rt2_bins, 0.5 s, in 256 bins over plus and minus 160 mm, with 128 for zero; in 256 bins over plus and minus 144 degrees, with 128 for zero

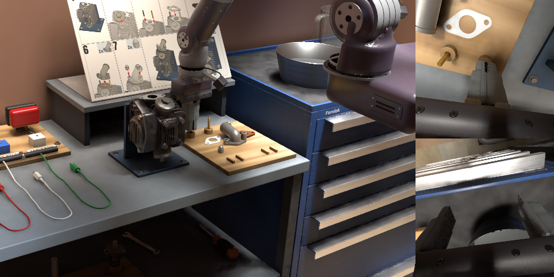R 314 -155 222, 0 0 -100, 0 100 0, 94. L 503 262 43, -1 0 -100, -9 100 0, 4. Base. Camera -792 1210 703, 72 -56 -40, -59 -80 6

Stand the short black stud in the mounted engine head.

0 128 128 128 128 128 128 0 126 135 180 128 128 137 255 128 128 128
